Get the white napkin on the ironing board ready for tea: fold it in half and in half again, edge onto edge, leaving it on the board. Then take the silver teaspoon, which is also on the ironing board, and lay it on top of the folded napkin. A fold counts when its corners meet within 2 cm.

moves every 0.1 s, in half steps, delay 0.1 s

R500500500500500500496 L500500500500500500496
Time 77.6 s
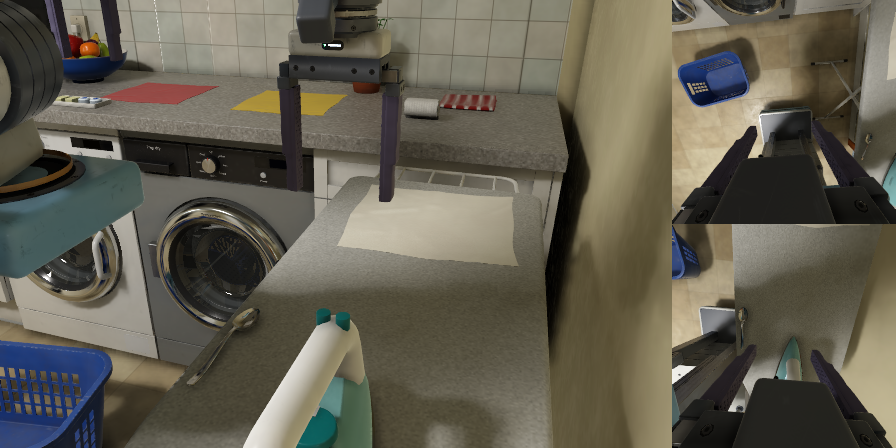C525 R503550376500600500595500470080e447440373 L411532463500600500595500470080e359442418

R508504507500506500500 L512506496501506498500
R521510519501514498495 L533516493502514494494
R537516531501526498500 L558528488505524491500
R550522542501534498494 L577536482506532489494
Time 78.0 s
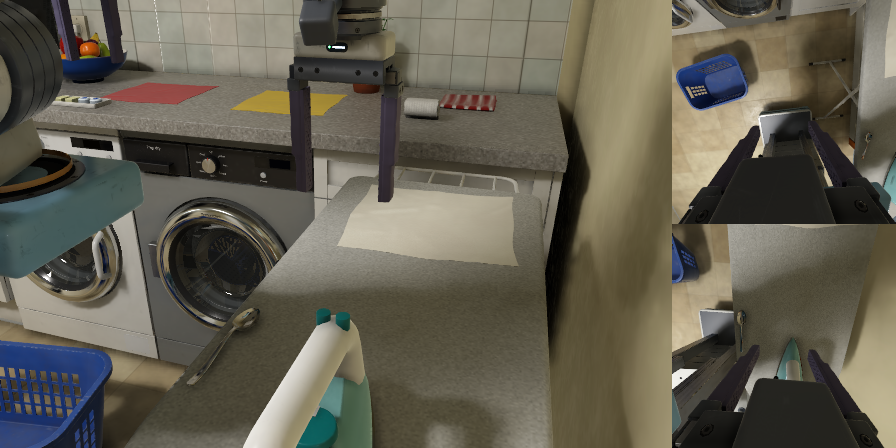C525 R506551378500600500593500464071e449440374 L415534463502600501593498464071e361443419

R560526550501540498500 L591542479507538486500
R565530554501542496495 L598546477507542486495
R566530557503544497500 L601550476508544484500
R568530558503546497494 L601550476508544484494
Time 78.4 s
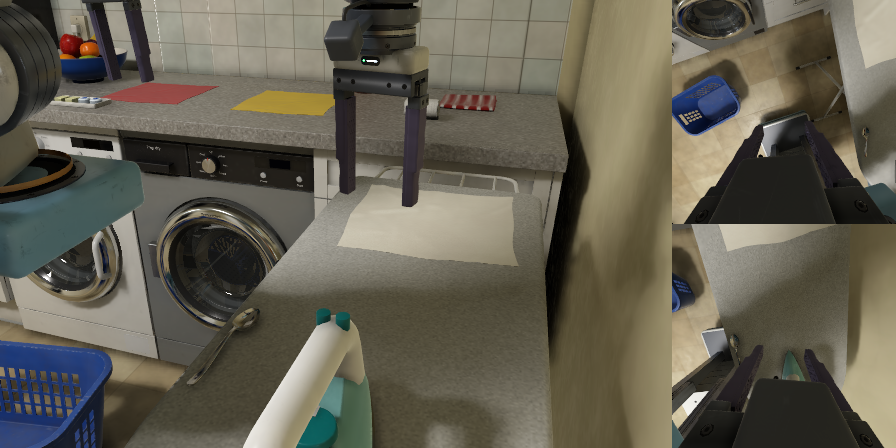C525 R514555385501600500584499446060e457443376 L428540460509600504584495447060e366445420

R568532558503546497500 L603552477508544484500
R566532557501546496495 L603550477508544484494
R566534557501546496500 L603552477508546484500
R567532555501546496494 L601552476508544484495
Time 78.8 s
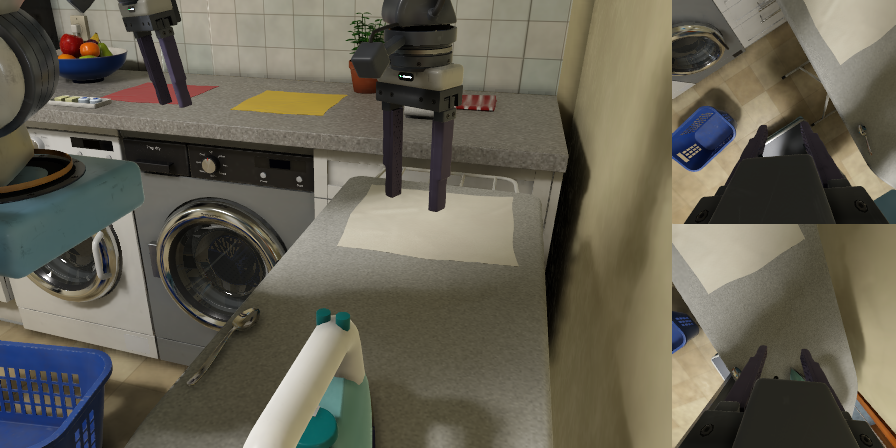C525 R527561395503600501566498424049e470450382 L447549455519598505566491425048e378451422

R567534555501544496500 L601552476508544484500
R567534555503544497494 L601552476508544484494
R566536557503544497500 L601552476508544484500
R566536557503546497495 L601554476508544484495
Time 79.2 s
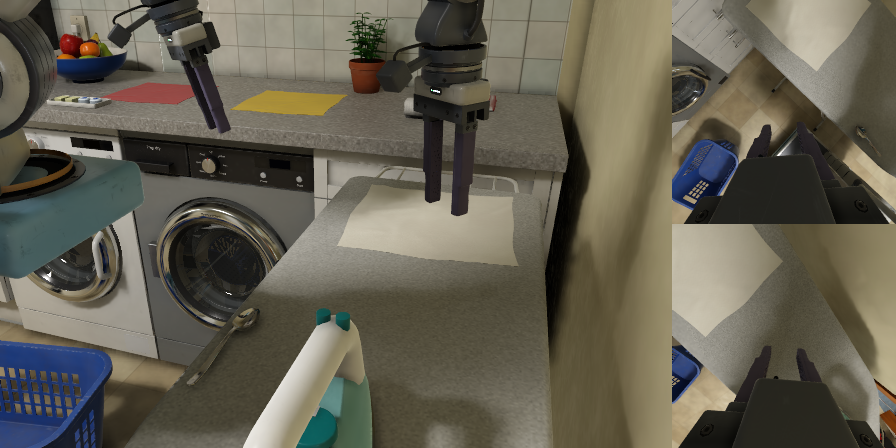C525 R537567404505600501545498411037e479458387 L463558452529596503544490411037e388458423

R566536557501546496500 L601554476508544484500
R565536554501546496500 L600556478508544484500
R565538554501546496500 L600556478508544484500
R563540554501546496500 L598558477508544484500
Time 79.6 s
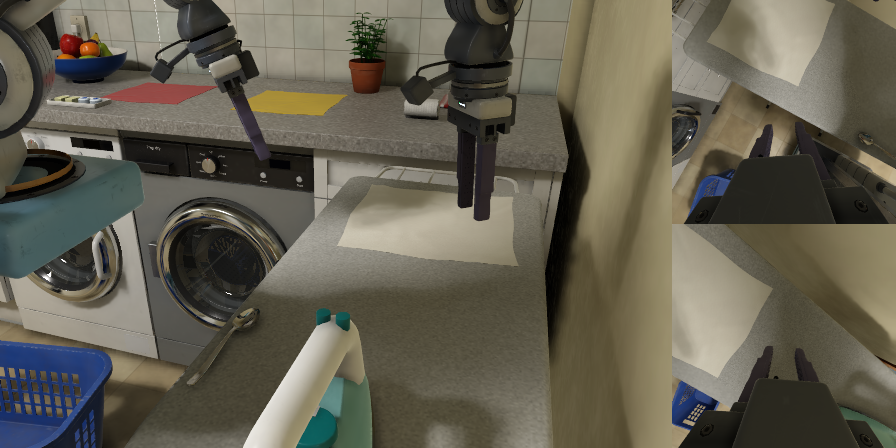C525 R548573413506600500521499402032e487467393 L479567448537593499520491402032e398468425

R563542554501546496500 L598560477508546484500
R563544554501546496500 L596562476508546484500
R560546550501544496500 L591562479508544484500
R555548546503542497500 L584562480508540484500
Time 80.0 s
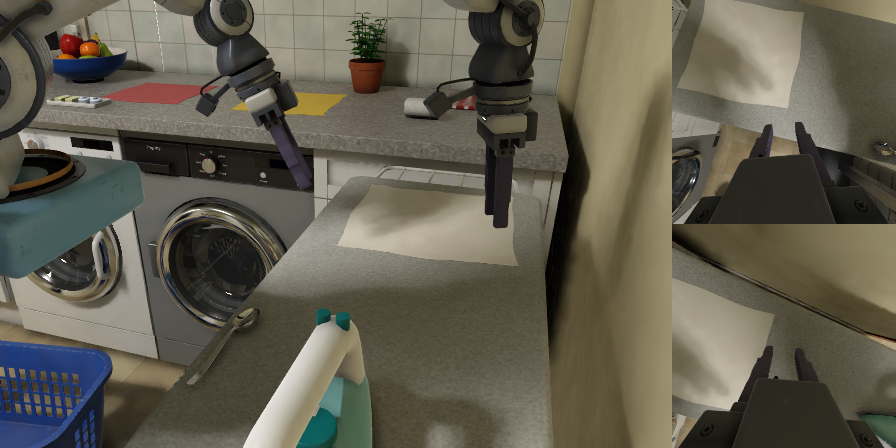C525 R558580422507600498495499400032e494480399 L495577444543590493495495400032e407483426

R544546538503536497500 L570560484506536485500
R533544527503530497500 L554556488505530487500
R522534517501522498500 L535542492504522491500
hold
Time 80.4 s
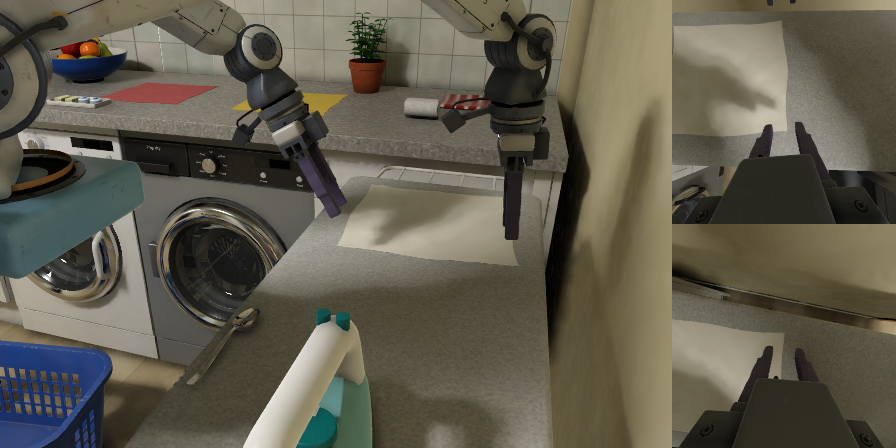C525 R564587427508600498477500403032e498491402 L505586442548587488476499403032e413497427

R505508504 L507510498
hold
hold
hold
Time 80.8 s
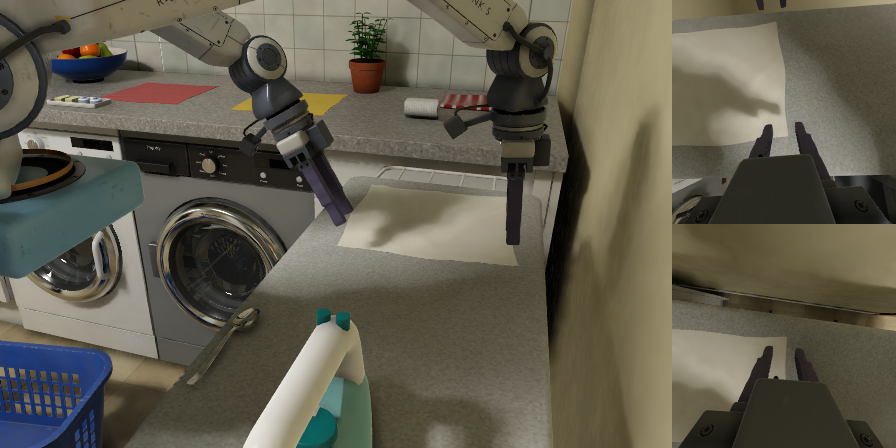C525 R565588427508600498475500403032e498493403 L506587442548586487474500403032e413498428

R500518500 L499518502
R502536501 L499536502
R503552503 L499552504
R503554503 L499554504
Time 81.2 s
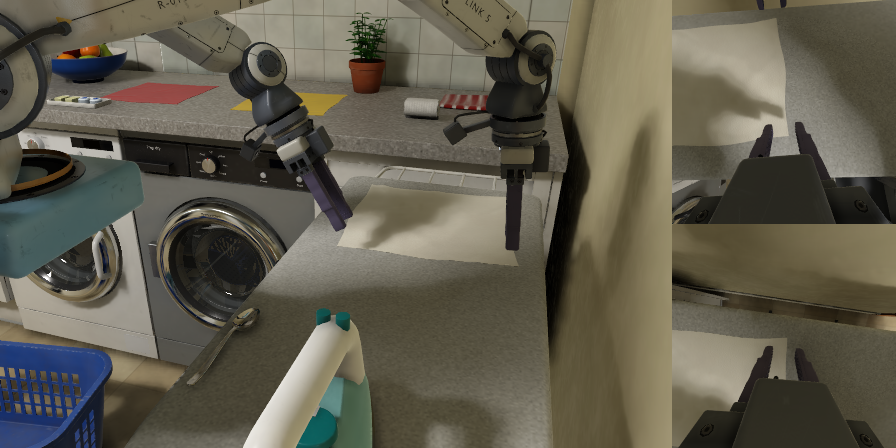C525 R565592428508600498475500403032e499496403 L506592442548587487474500403032e414502428

R501546503 L499546502
R500538500 L499536502
L500522500
R500512500
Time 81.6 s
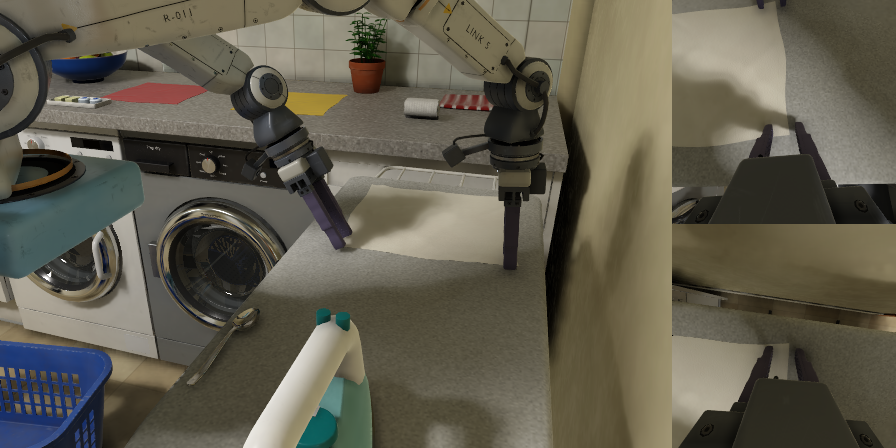C525 R565599428508600498475500403032e500500404 L506598443549586487474500403032e415506429

L498508499
hold
hold
R501506503500500500492 L499508504499500502492
R504506508500500500484 L501508509499500502484
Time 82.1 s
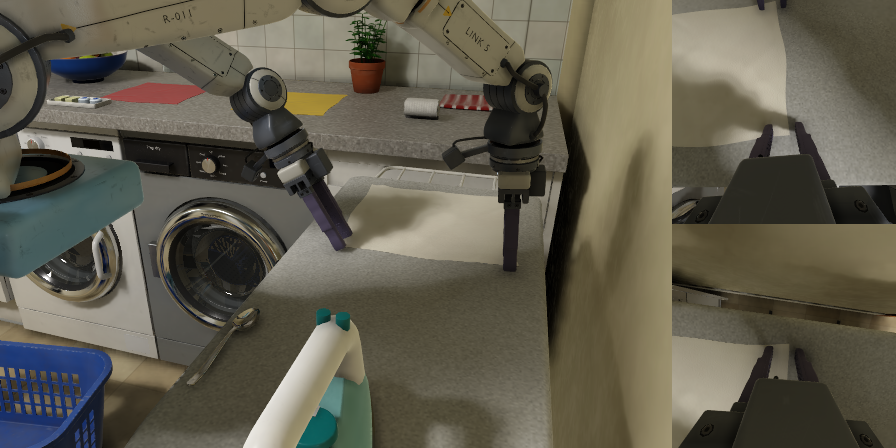C525 R565599428509600498475501403025e500500404 L506598443549586488475500403024e415506429

R502506511 L501508509
R502506511498500499492 L500508511499500502492
R503506516 L501508513
R503506514500500500495 L501508513499500502495
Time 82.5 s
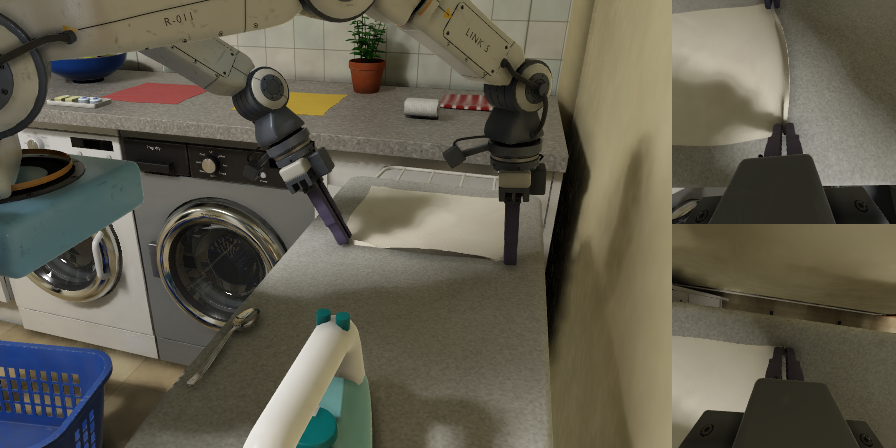C525 R566599430509600498475500403005e500502405 L506598444549586487474500403006e415508429

R503506516 L503508516
R503506514 L503508516
R502506511 L501508513
hold
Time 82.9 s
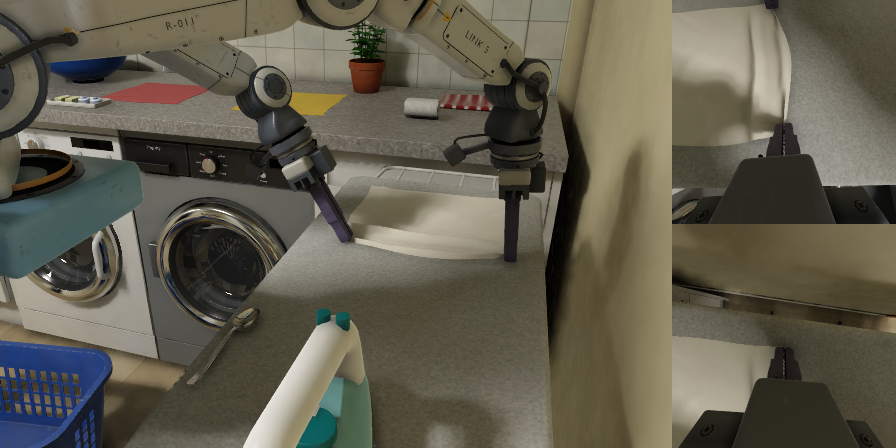C525 R567599432509600498475500403002e500504405 L507598446549586487474500403002e415510430

hold
hold
hold
R496490499 L494492500
R494474493 L491474495
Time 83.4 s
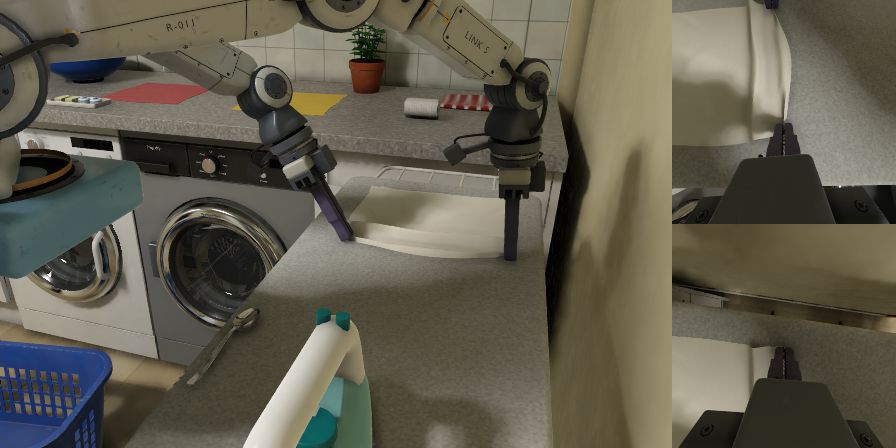C525 R567599432509600498475501403002e500504406 L507598446549586487474500403002e415511431

R487452482 L485454482502500501500
R482436470 L482436470504500501500
R473430453 L473430453505498504500
R464428442 L465428444506498507500
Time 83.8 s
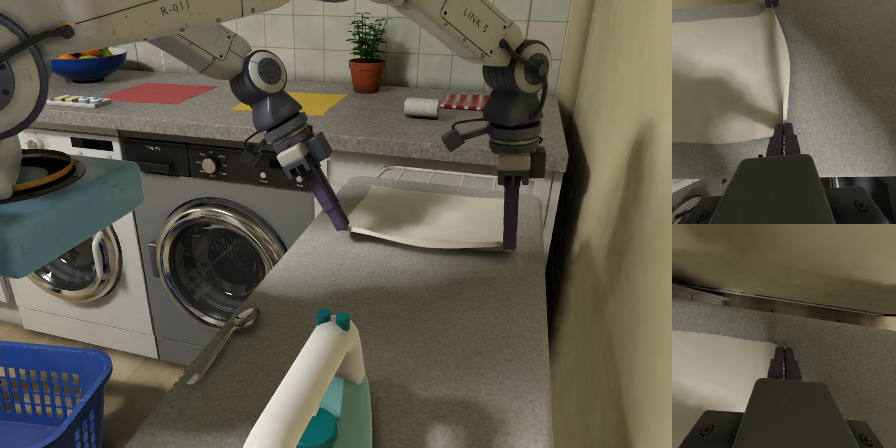C525 R564590428509600498475501403002e498493403 L504589443548587488475501403002e413498428

R460430431501500503500 L460430431506498507500
R457434426 L457434426506498507500
R457440422 L456440419507500505500
R456444417502500501500 L456444417507500505500
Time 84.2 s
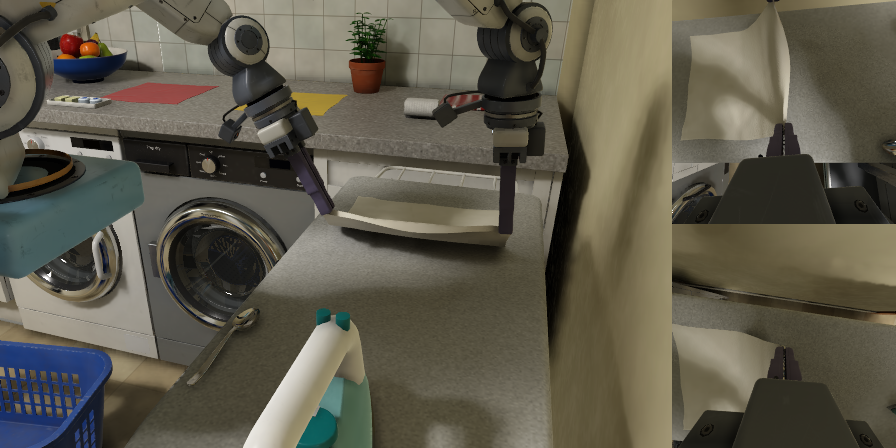C525 R559581418508600499475501403002e495481398 L499580433546589492476503403002e410486422

R458452418 L460452419507500505500
R462460419 L463460422506498507500
R469470429 L469470429506498507500
R476478440 L476478440
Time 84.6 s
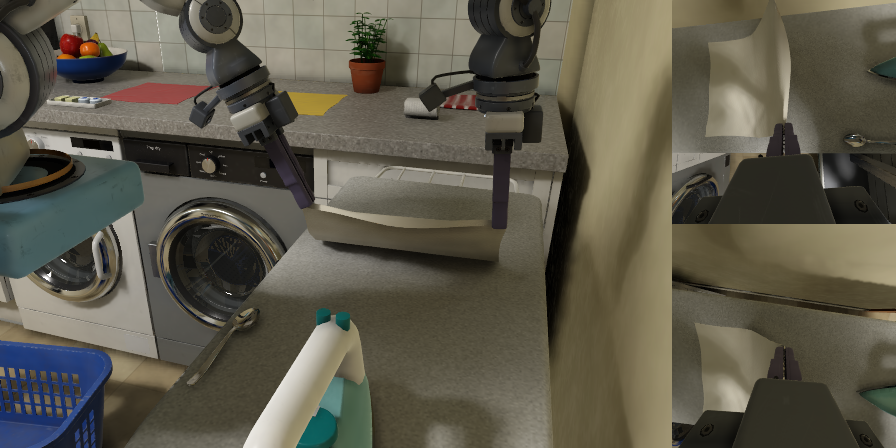C525 R552572404508600500475502403002e488467388 L492571419543590496476507403002e405472411

R485486460 L485486460
L493494480
R496498492
hold
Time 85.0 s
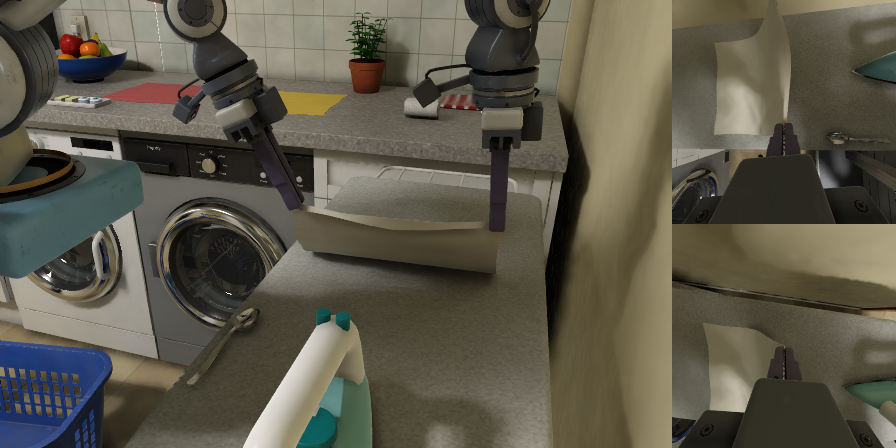C525 R550571399508600500475502403002e486464386 L490570414542591497476507403002e403470408

hold
hold
R506504524502500501500 L507506522504500500500
R514508548 L513510545506498500500
R521516576 L519518574510498502500
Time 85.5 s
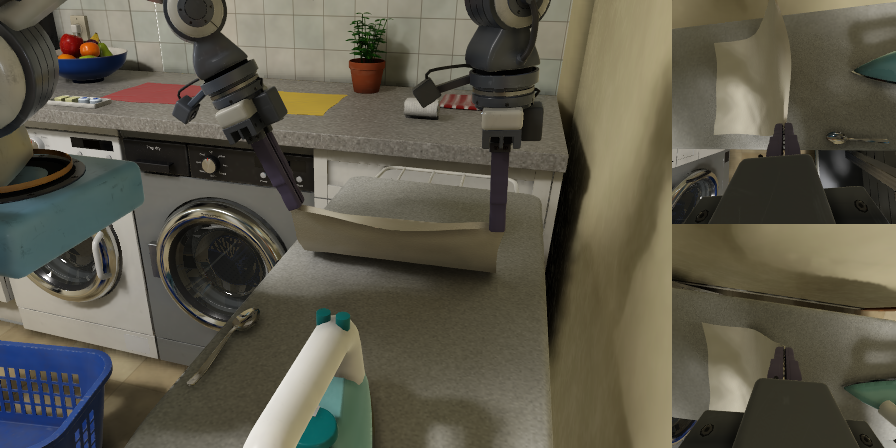C525 R550571399508600500475502403002e486464386 L490570414542591497476508403002e404470408

R526524591503500499500 L525524588512496502500
R527530600 L527530598514496503500
R529536605504498500500 L530536603515496501500
R529544605 L530542603515496501500
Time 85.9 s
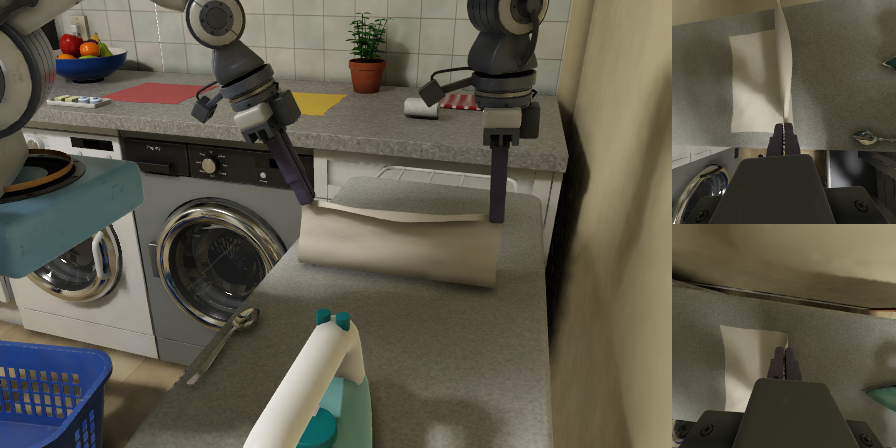C525 R554575414508600501475503403002e491473395 L494574429541591504478514403002e408478415

R528550602504498500500 L529550600515496501500
R525560597504500500500 L526558595515496501500
R522568589 L523566588515496501500
R519572574 L520570572
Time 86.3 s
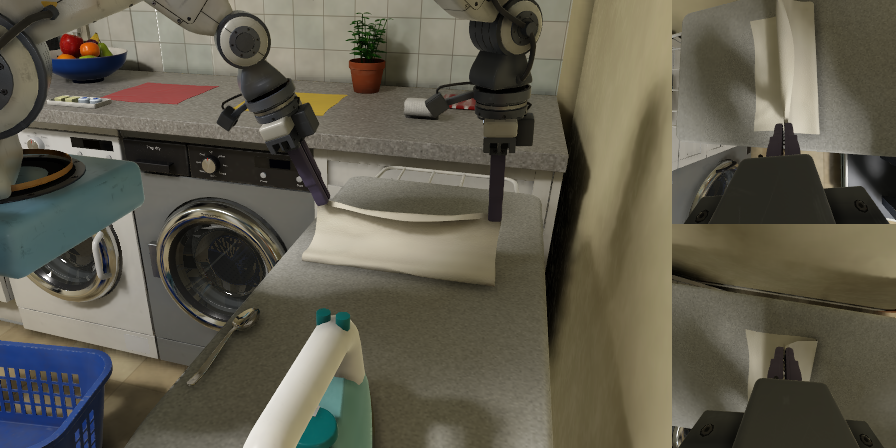C525 R558583431508600503475505403002e495486403 L499582445539591512480521404002e412490421

R515572557 L516570555
R511564540 L511562538
R505554526502500501516 L506552524503500499516
R503534514 L504534512
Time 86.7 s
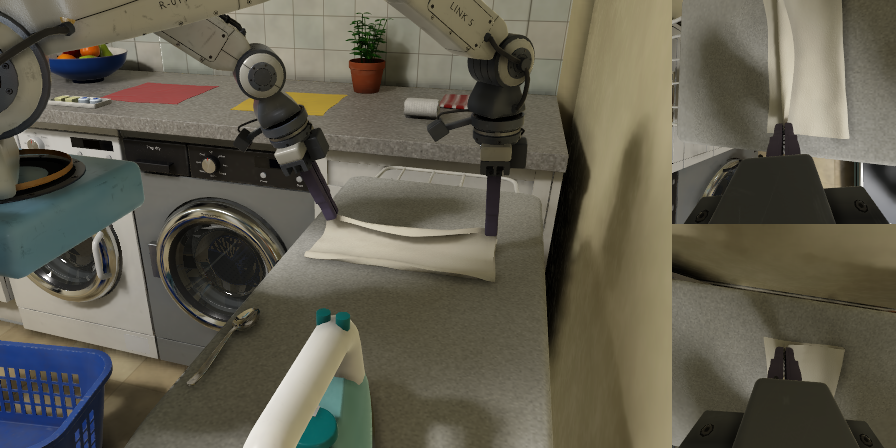C525 R561593439508600504475505403002e497496408 L501592453539591515480524405002e415499424

hold
L499506502500500500500
R501500503501500498500 L500500504
R508500518501500496500 L508498524501500498500
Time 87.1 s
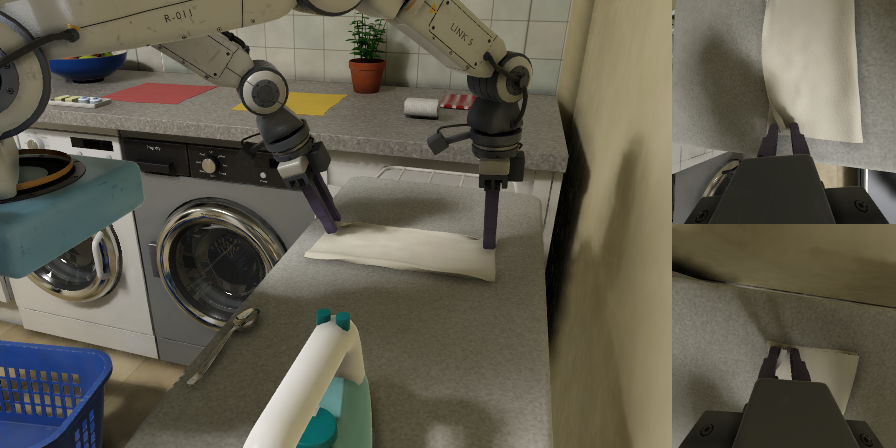C525 R561597441507600504475506403018e498500409 L502596455539591516480525405018e415503425

R516498536503500493500 L517498545502500494500
R522498551503500493500 L522496560503500493500
R522498551503500493500 L522496560503500493500
R514488535 L515486544502500494500
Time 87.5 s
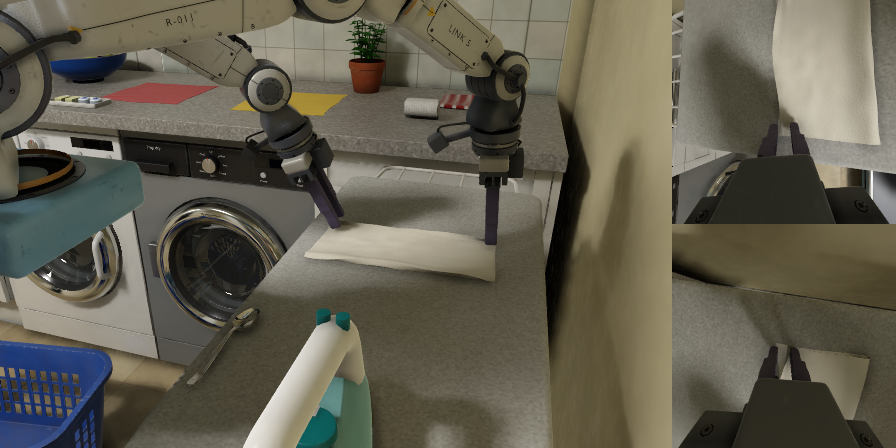C525 R563597447510599505476508403018e498505411 L504596461542589516481526405018e415508429

R507476520 L508476524
R504454506 L504454508
R502436501 L501436503
R500432500 L500432500
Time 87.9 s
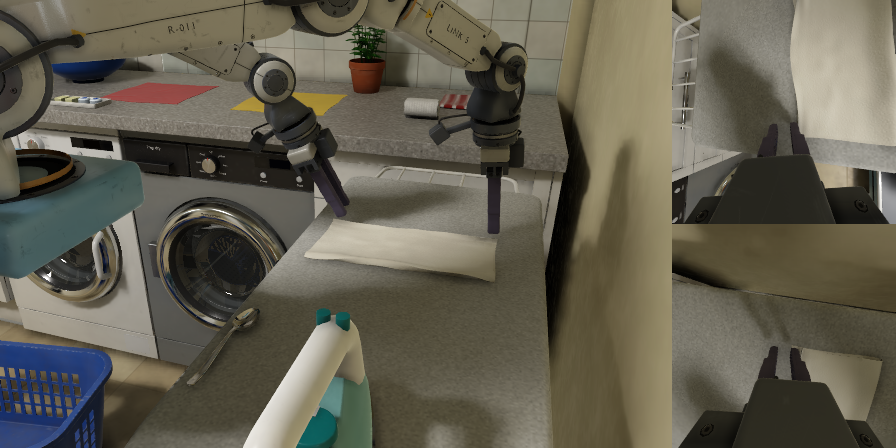C525 R565593450512599506476509403018e497504412 L506592466543589517481527406018e414507430

R498440499 L498440499
R500460500 L500460500
L500478500
hold
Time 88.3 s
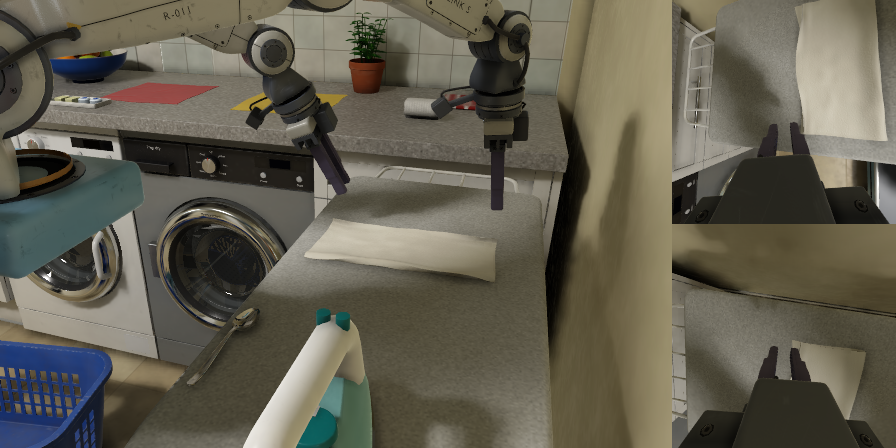C525 R565584450512599506476509403018e496499411 L506583466543588517482527406018e413502429

hold
hold
R490510481
R480522463
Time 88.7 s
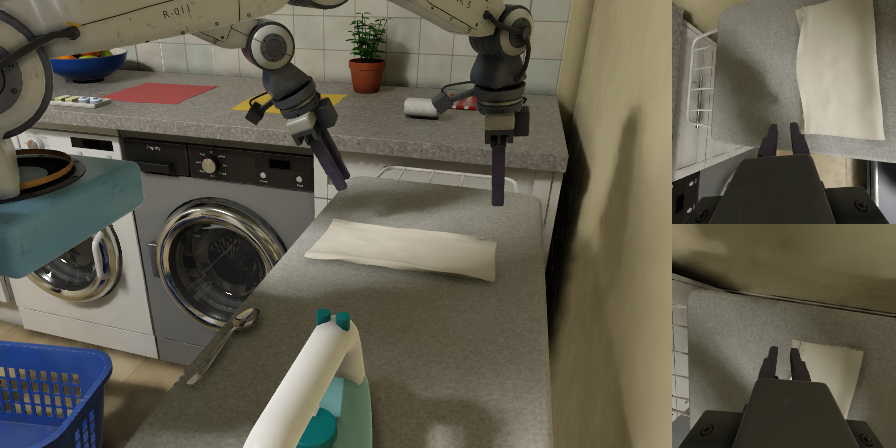C525 R565584450512599506476509403018e496498411 L506582466543588517482527406018e413501429

R470536444
R467548441
R470554448
R477556459
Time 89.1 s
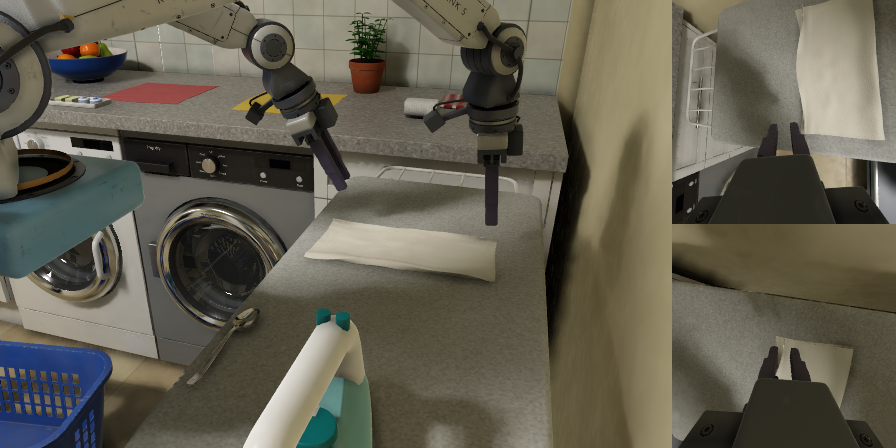C525 R560591441512599506476509403018e495491408 L506582466543588517482527406018e413501429

R485550473
R490542486
R496528492
R497514497
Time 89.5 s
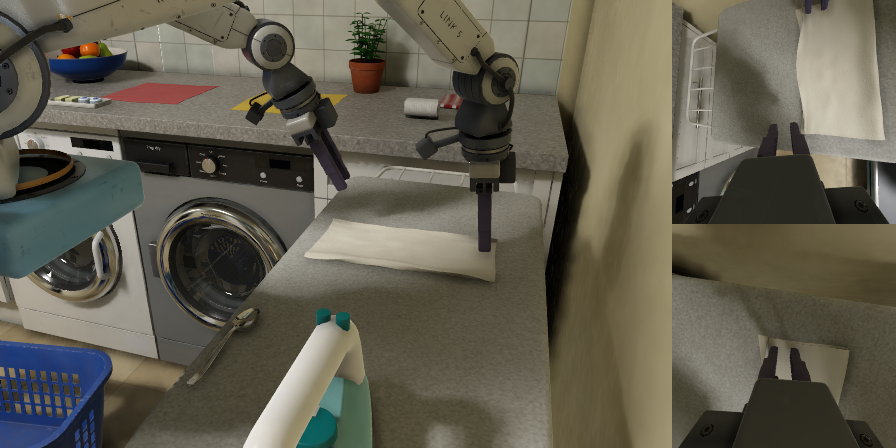C525 R558597438512599506476509403018e496492407 L506582466543588517482527406018e413501429

hold
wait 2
R502502505
R502502511
R504502517
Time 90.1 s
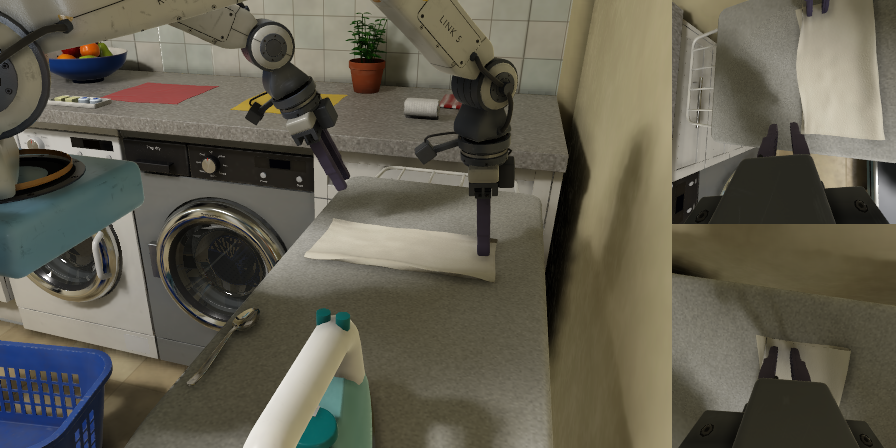C525 R558598438512599506476509403018e496493407 L505582466543588517482527406018e413501429

R504502518
R503498514
R501490509
R500474504
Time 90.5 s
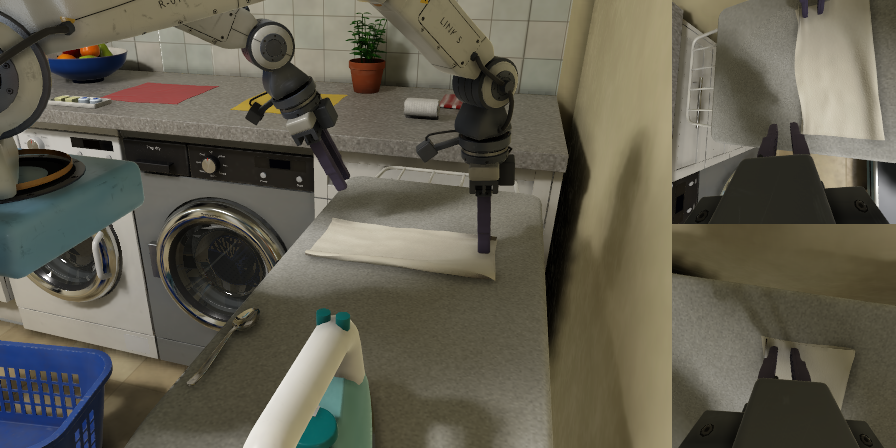C525 R559598440512599506476509403018e496494408 L506582466543588517482527406018e413501429

R499456502
R500444500
R500442500
R500456500
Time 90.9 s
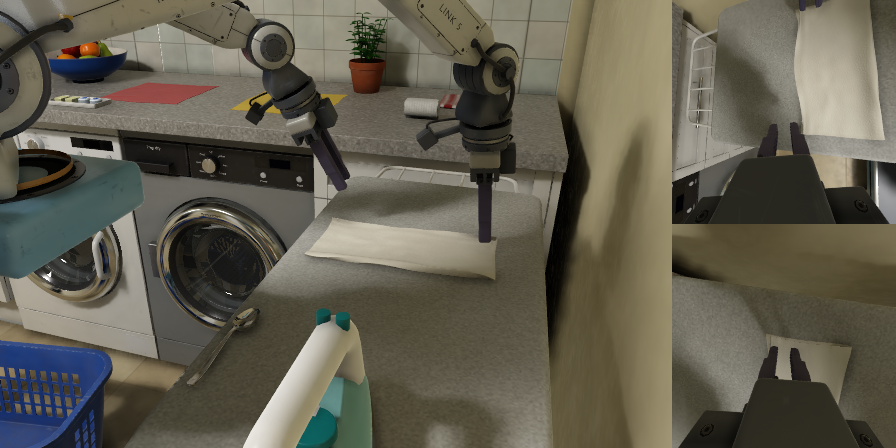C525 R559593440512599506476509403018e495491408 L506582466543588517482527406018e413501429

hold
hold
hold
hold
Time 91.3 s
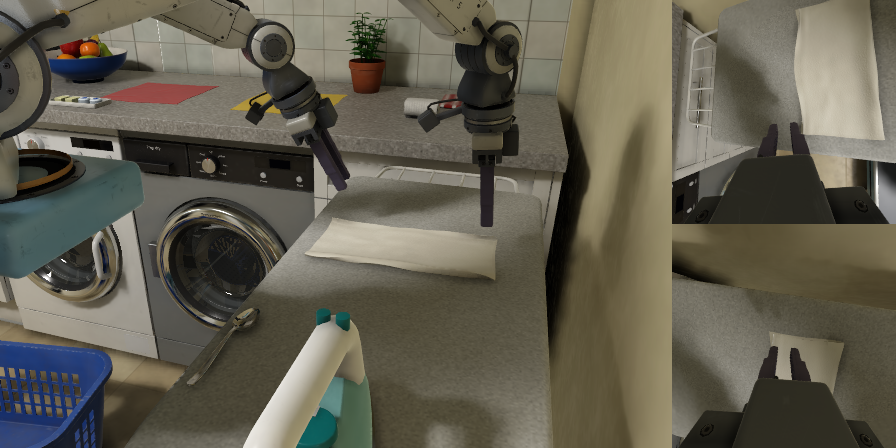C525 R559587440512599506476509403018e494488407 L506582466543588517482527406018e413501429

hold
R500496500500490500503 L497490501
R500494500500478500505 L496480500
R499490497499466502500 L490468503
R499486497497458501500 L485462505
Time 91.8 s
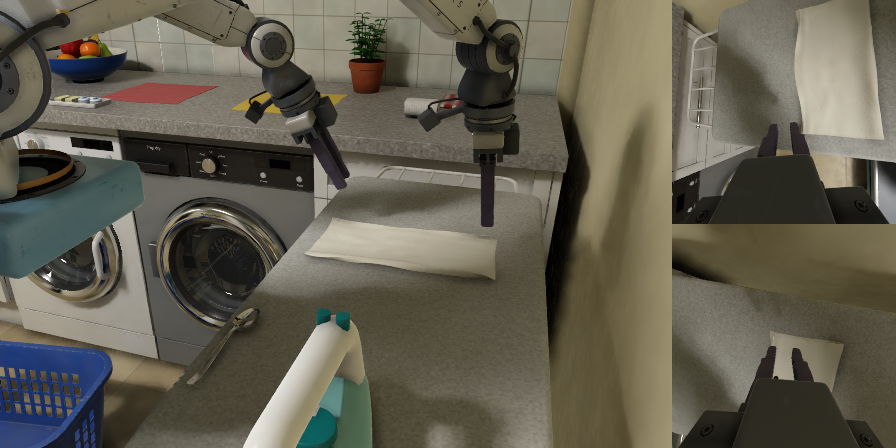C525 R559587440512599507482509402023e494488406 L505580466543588517481527406018e413499429

R500486496497454503500 L476462508
R500486496495450502505 L471464510
R499488491495450502500 L464470510
R498488489496450500500 L462472511
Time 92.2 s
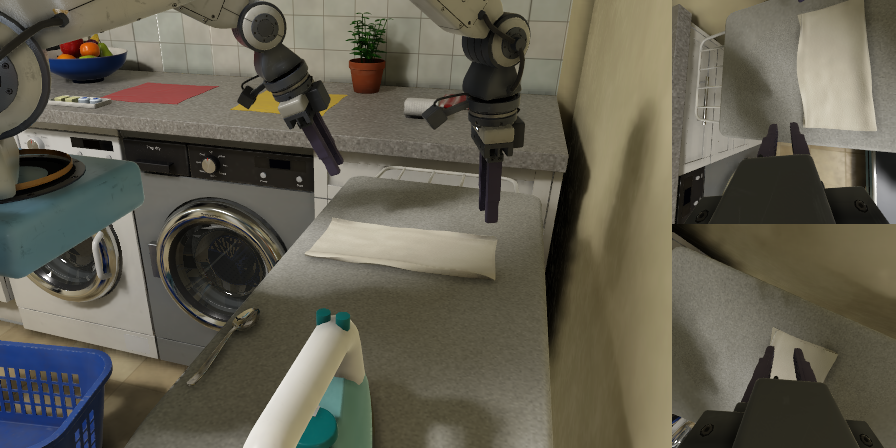C525 R559585440508599508508507401028e495488406 L501575467543588517482527406018e410491430

R499490487497450501500 L457476512
R499492487497450503505 L456478514
R499498485497448503500 L456482515
R499502485497448503503 L456484515
